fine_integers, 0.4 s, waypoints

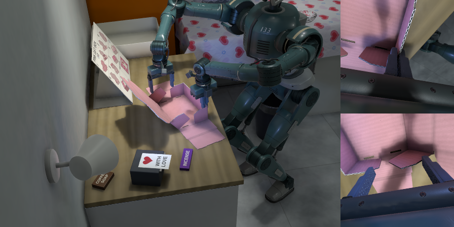R 536 -159 86, 1 -1 -100, 100 -6 1, 95. L 436 51 61, -5 -2 -100, -100 2 5, 3. Base. Camera 1228 1227 1102, -37 -71 -60, -86 51 -7
53594,-15896,8622,22836,21411,8,9541,43625,5096,6093,21640,-22020,-290,304,0,0,0

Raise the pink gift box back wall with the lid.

50377,-15567,8020,23119,21861,-835,9472,43463,5229,4296,21912,-21529,-576,0,-3,5,1
